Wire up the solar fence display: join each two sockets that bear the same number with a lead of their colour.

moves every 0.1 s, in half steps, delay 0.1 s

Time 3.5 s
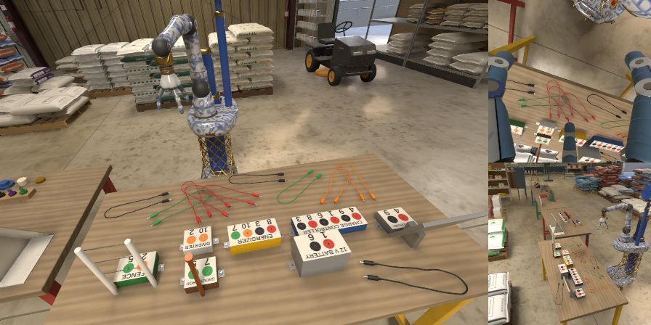C537 R413593500500600499600500503142t500418647i571541647m429541647e425517580

hold
R500494500
R500480500e500482500
R500464500e500464500
R500454500e500456500
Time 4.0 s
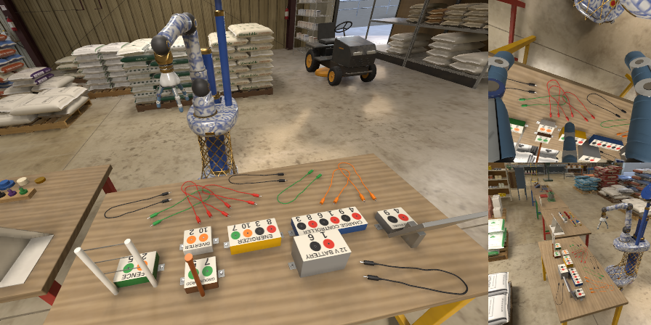C537 R413590500500600499600500503142t500418647i571541647m429541647e425516580

R500454500e500458500
R500460500e500458500
R500476500e500466498
hold
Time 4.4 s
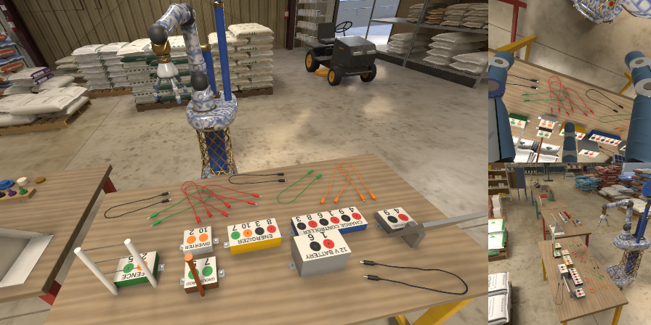C537 R413581500500600499600500503142t500418647i571541647m429541647e425507580

hold
hold
hold
hold
R498504500500510498500t500505500i496498500m504498500
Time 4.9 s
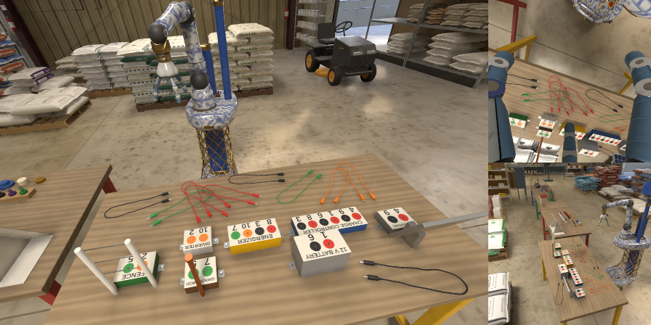C537 R413580500500600499600500503142t500418647i571541647m429541647e425505580

R496512501497524494500t500510500i491495500m509495500
R494522499496542490500t500511500i490494500m510494500
R492530499496558487500t500510500i491495500m509495500
R490536500497570482500t500507500i491495500m509495500
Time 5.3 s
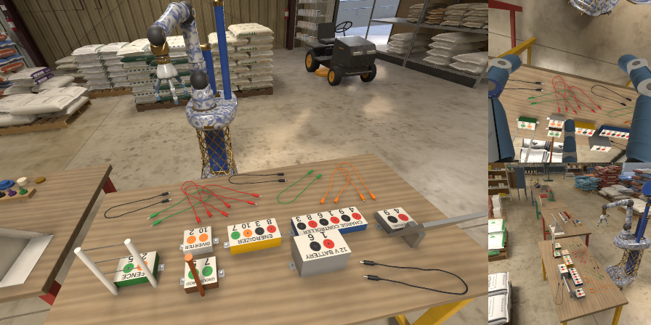C537 R412583500504600497599496486128t500428647i562536647m438536647e425505580

R488540500498576478500t500505500i491495500m509495500
R488542500500578476500t500505500i491495500m509495500
R488542500502578475500t500506500i491495500m509495500
R488542500506578475500t500507500i491494500m509495500
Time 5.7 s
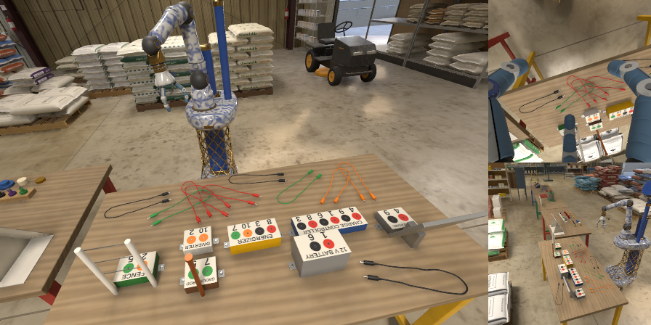C537 R410592500516598491575482436106t500436647i552530647m448530647e424505579

R488544500507578472500t500508500i491494500m509494500
R488546500511576472500t500508500i490494500m510494500
R488544500513574469500t500508500i490494500m510494500
R487546498515574469500t500508500i489494500m511494500
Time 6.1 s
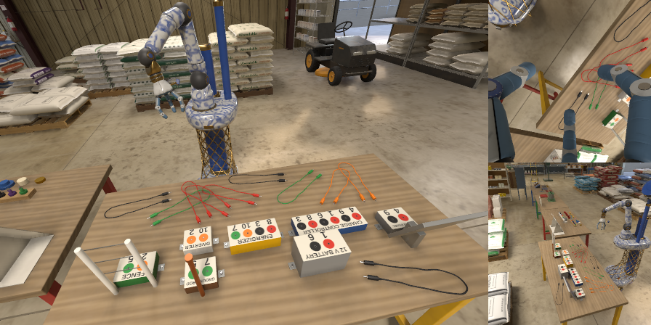C537 R408601500529594484522477405083t500446647i541523647m459523647e422505575

R487546498519572466500t500509500i489494500m511494500
R487546498521570466500t500512499i489494499m511494499
R488546500522570464500t500512499i488493499m511493499
R488546500524570463500t500512500i495497500m505497500
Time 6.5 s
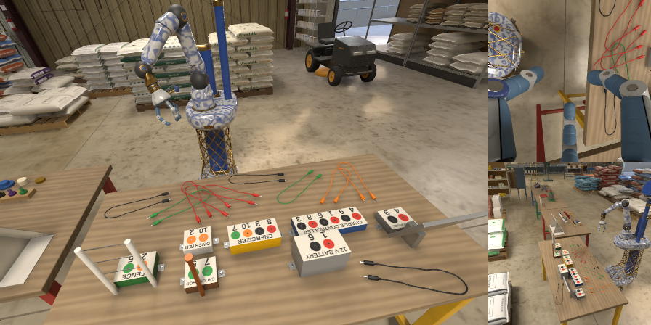C537 R405611499541588477465492407056t500457647i528516647m472516647e417507567

R488546500526568463500t500512500i496498500m504498500
R488546500530566460500t500511500i497498500m504498500
R487546498531564458500t500504499i493496498m507496498
R486548498533562458500t500515494i477487488m523486488
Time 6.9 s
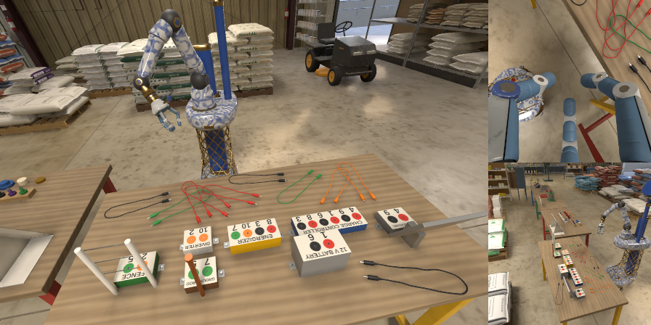C537 R403621499551580470426525438035t500473647i521512647m479512647e411512557

R486552498535560457500t500504500i500500501m500500501
R486558498537556455500t500510497i491495495m510495495
R483564497537554455500t500496503i511506505m489507505
R481570497537550457500
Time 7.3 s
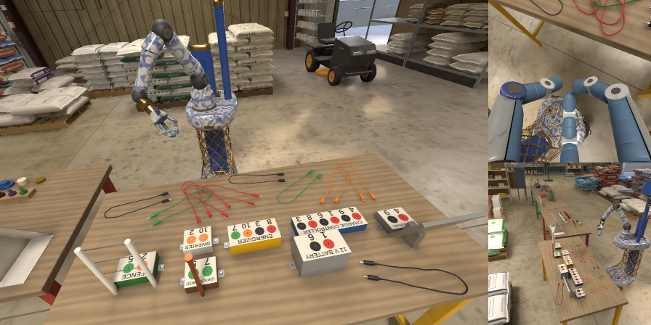C537 R400632498562571465422561485013t500482644i511506643m489506643e401521544

R484566499534544462500
R488550500526532471500
R492532499517520481500
R498516500
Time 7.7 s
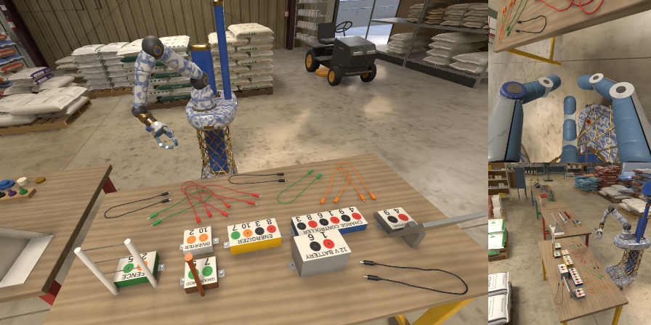C537 R397646498568561461444579525027t500478646i518510646m482511646e390535534

R500504500502502498500
hold
hold
R500500500
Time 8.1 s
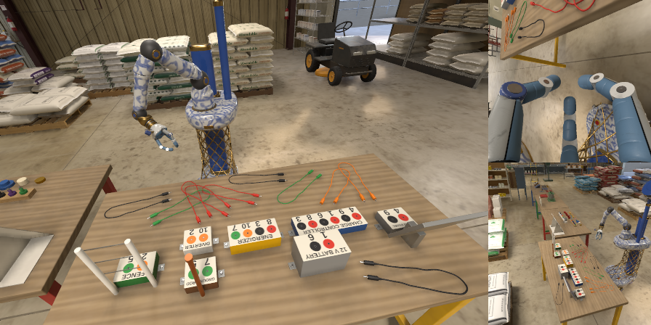C537 R397648498569560460448580530028t500478646i519511646m481511646e388538533

B503502501
B507506502
B513510503
B518514503
B523518505
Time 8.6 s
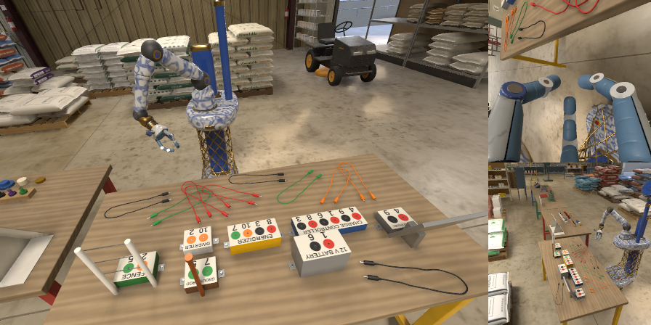C537 R399648495570560460448580530028t500478646i519511646m481511646e391538530

B527521506
B532525507
B536528507
B539530508
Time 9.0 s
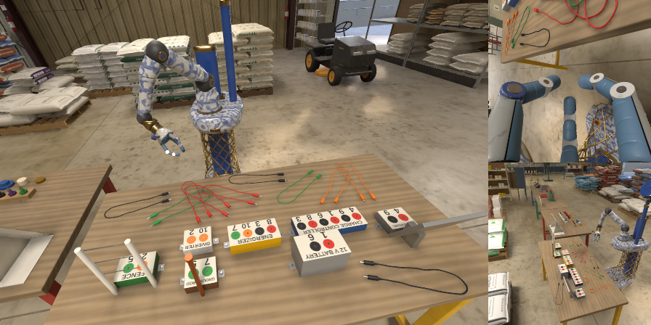C537 R410648483570560462447580529028t500478646i519511646m481511646e401538518

B541532509
B543534510
B545536510
B546537510
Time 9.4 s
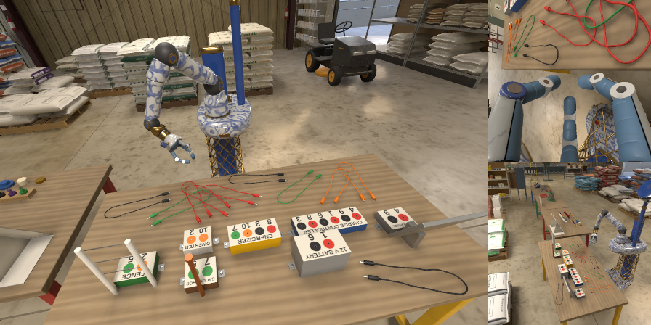C537 R428648466571560464447580527028t500478646i519511646m481511646e418538501

B547537510
B546536510
B545535510
B543534510
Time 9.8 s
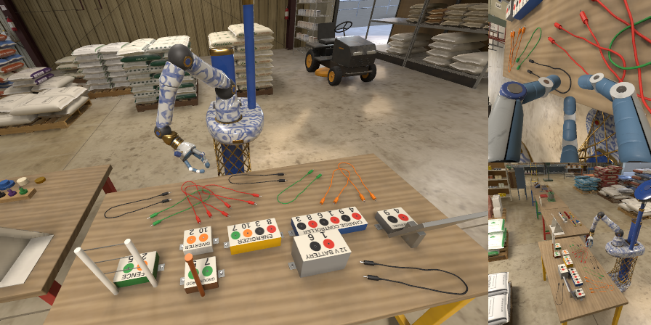C537 R449648446572560466446580526028t500478646i519511646m481511646e438538481

B542533509
B539531508
B536528508
B532525507
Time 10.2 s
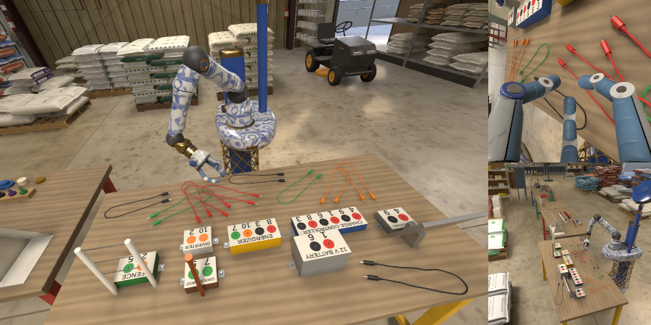C537 R468648429573560468445580524028t500478646i519511646m481511646e456538464

B528522506
B523518505
B519514504
B514510503
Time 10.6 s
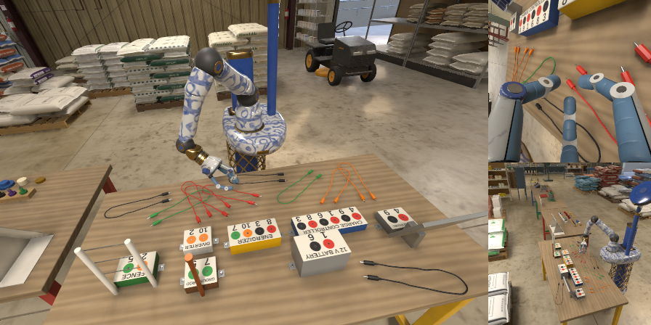C537 R481648418574560469445580523028t500478646i519511646m481511646e468538452

B508507502
hold
hold
hold
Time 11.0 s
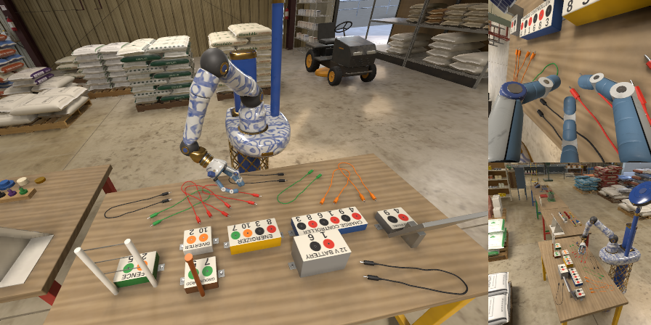C537 R486648415574560470444580523028t500478646i519511646m481511646e473538449

hold
hold
hold
R500502500
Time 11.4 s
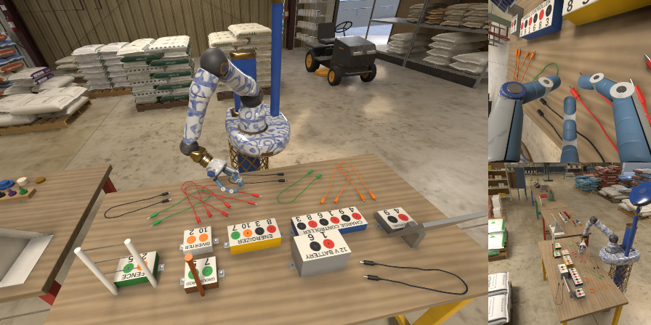C537 R486648415574560470445580523028t500478646i519511646m481511646e473538449

R498512500
R496524503
R496534503
R496540503
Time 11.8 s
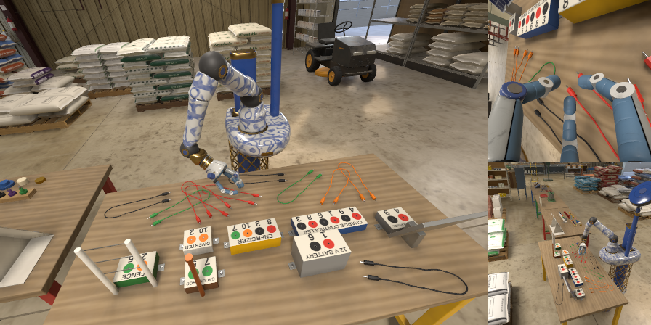C537 R485651415574560470445580523028t500478646i519511646m481511646e471540448

R496534503
R498522500
R500510500
hold
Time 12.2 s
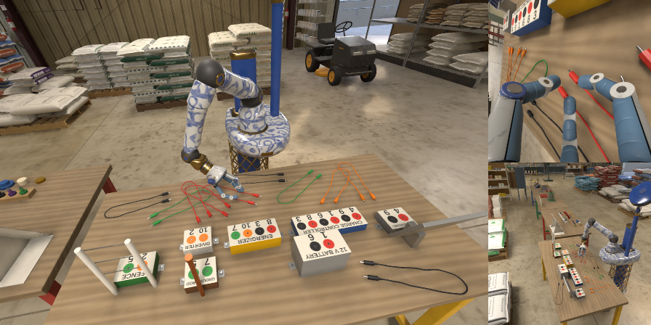C537 R485658415574560470445580523028t500478646i519511646m481511646e469545445

hold
hold
R512510500
R526524498
R536532498
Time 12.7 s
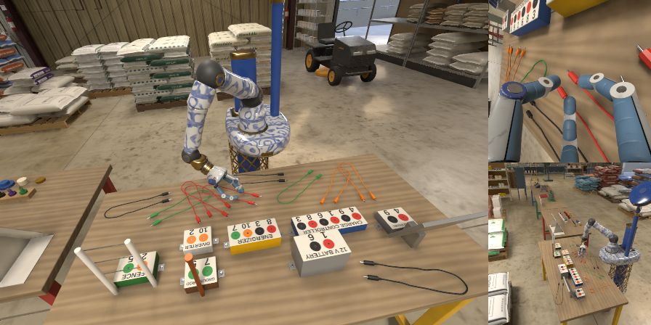C537 R485659415574560470444580523028t500478646i519511646m481511646e469546445

R538534498500498502500
R532534499
R524532498
R516526497
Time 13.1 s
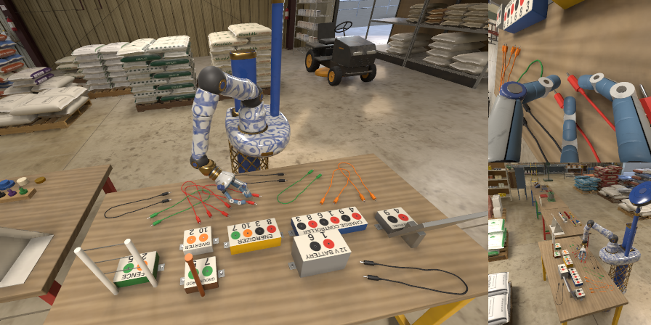C537 R493666415574561471444580522028t500478646i519511646m481511646e470551441

R508520499
R502512500
hold
Ri501503501
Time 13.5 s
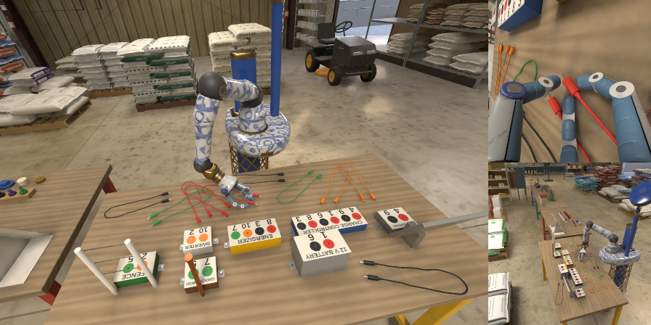C537 R495670415574561471444580522026t500478646i519508646m481509646e470554439

Ri501504501m499504501
Rt500503500i498502501m501502501
R502504500t500508500i493499501m506499501
R502506500t500505500i497501501m503501501
R502506500t500504498i494499498m506499498
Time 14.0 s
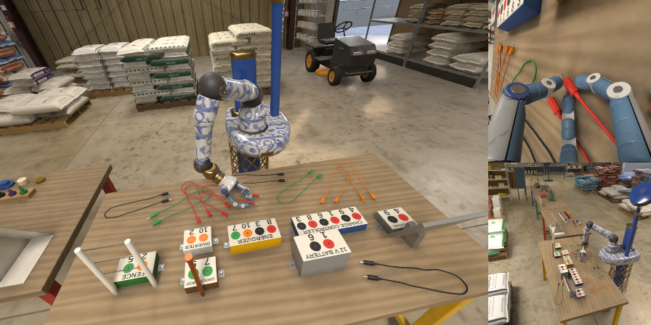C537 R495671415574561471444579522018t500483647i515506646m484506646e470554439

R500506500t500507497i490497496m510497496
Rt500508496i489496495m511497495
Rt500506498
hold
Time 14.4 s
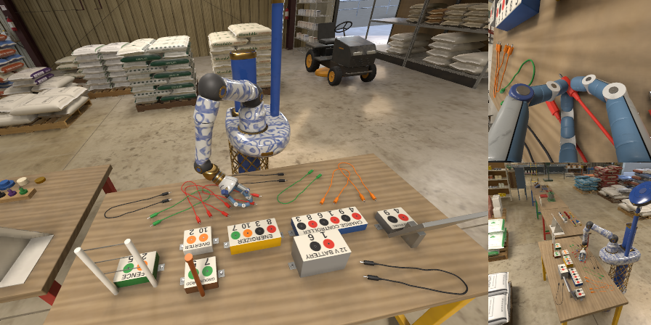C537 R495671415574561471443579522008t500489644i512503645m487503644e469555439

Rm510499496
hold
R500500500
R500492500
R500484500i490499496
R500476500m510498496
R500470500t500501499
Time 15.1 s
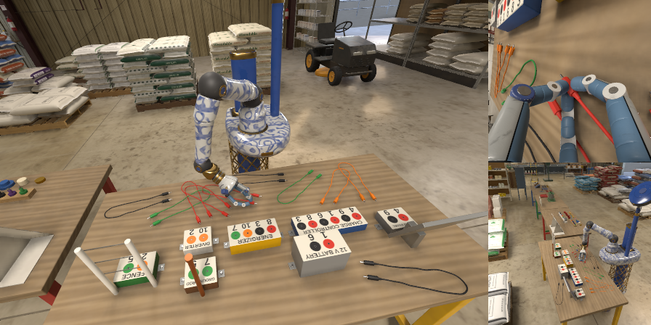C537 R495670415574561471444579522008t500490644i512503645m487504645e470554440

R500466500
R500466500
R500478500t500501500i490498495
R500492500
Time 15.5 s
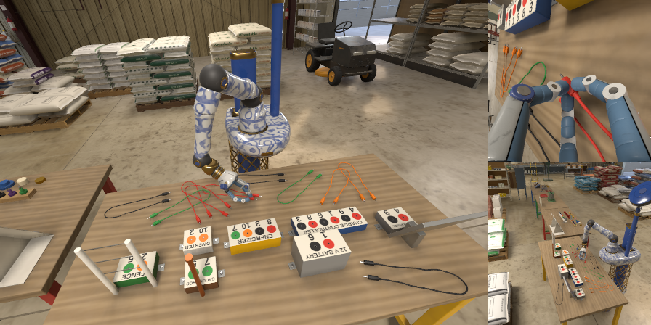C537 R495663415574561470443579522008t500490643i512504645m487504645e472547442

hold
hold
R500490500m511498495
R500476500
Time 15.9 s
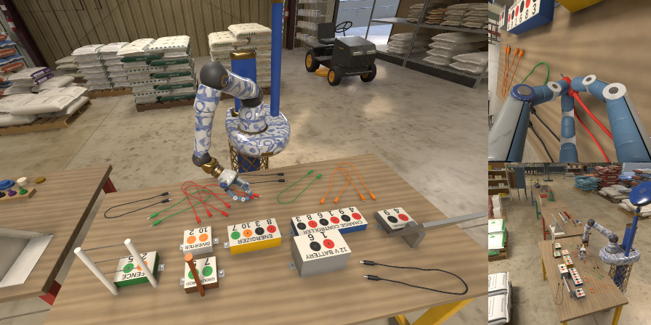C537 R495662415574561471444579522008t500491644i512504645m487504645e472547443

R498456500
R494438499500502500500
R481422495502508502500i489498495e527440538
R468410493502512502500e528432548
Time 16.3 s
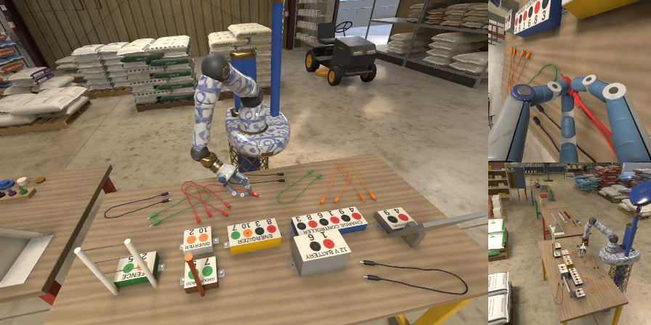C537 R494653414573561470444579523008t500491644i512504645m487504645e474539447

R455400487503518504500
R447396485503522504500
R442396483502524502500
R440396482502526502500
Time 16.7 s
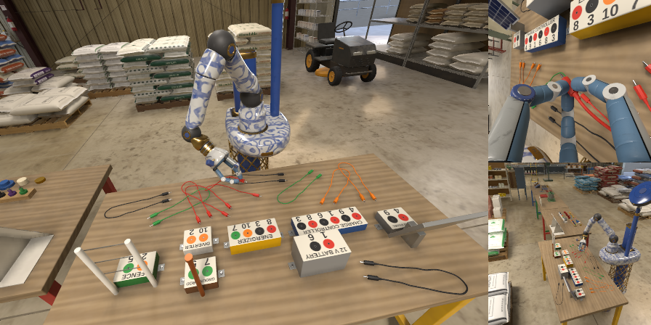C537 R485632411567563461445577532008t500491644i512504645m487504645e480524459

R438394482500526502500t500499500
R440394482498524500500
R440396482500524498500i489499495m512499495
R440394482500526498500t500501500
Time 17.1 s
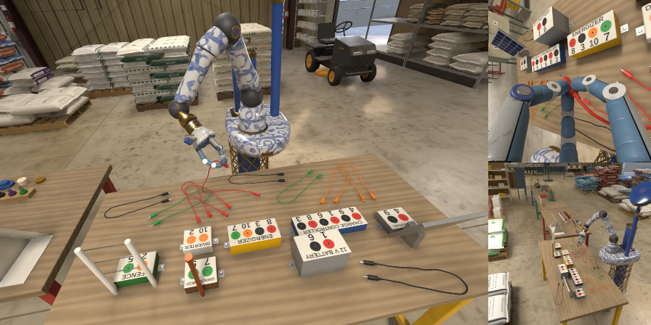C537 R472610407558564450451577542008t500490644i512504645m487504645e485514473

R451392486498526498500
R462388490496524499500
R477386494496520499500
R487382496498518498500
